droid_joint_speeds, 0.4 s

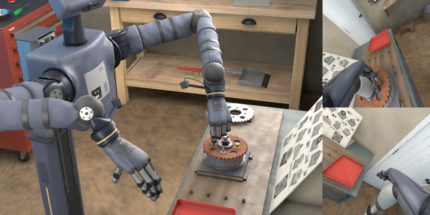R joints 5 108 4 118 -89 58 -147, 469 -396 1105, 0 0 -100, 100 0 0, 96, tips 15 -12 123, 21 106 124, 4 106 125, -13 107 122, -28 104 102. L joints 103 42 -112 109 93 -38 4, 507 74 969, 0 1 -100, -48 88 1, 0, tips 14 -36 123, 16 -59 125, 7 -43 70, -10 -40 62, -21 -39 56. Torso joints 692. Base. Camera 939 -1207 1826, -38 79 -48, 91 42 -4

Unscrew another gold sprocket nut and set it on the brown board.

[0.00, -0.01, -0.01, 0.00, -0.01, 0.00, 0.00, 0.00, 0.000, 0.000, 0.000, 0.000, 0.000, 0.000, 0.000, 0.000, 0.000, 0.000, 0.000, 0.000, 0.000, 0.000, 0.000, -0.03, -0.11, 0.07, 0.37, -1.35, -0.65, 2.39, 1.00, 0.000, 0.000, 0.000, 0.000, 0.000, 0.000, 0.000, 0.000, -0.006, 0.000, 0.000, -0.006, -0.001, 0.000, -0.004, 0.002, 0.000, 0.000, 0.000]
